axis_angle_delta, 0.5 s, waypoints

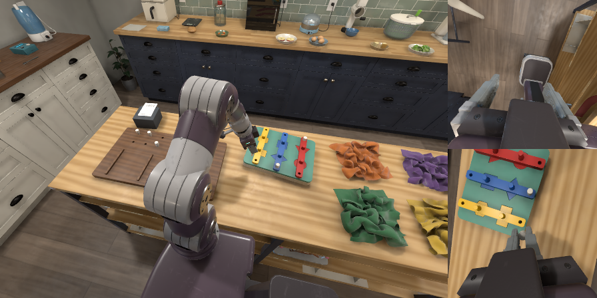R -67 -572 155, -38 -14 -91, -32 95 -1, 16. L 316 231 187, 0 0 -100, 0 -100 0, 94. Base. Head -78 51. Camera -44 -75 752, 13 -61 -78, -98 -21 0

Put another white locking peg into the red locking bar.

right position: -19.6 1.1 -1.9; rotation: 0.01 0.01 -1.00 33.5; gripper: 0.9
left position: 0.0 0.0 0.0; rotation: 0.67 -0.74 -0.03 0.1
base: 0.0 0.0 0.0
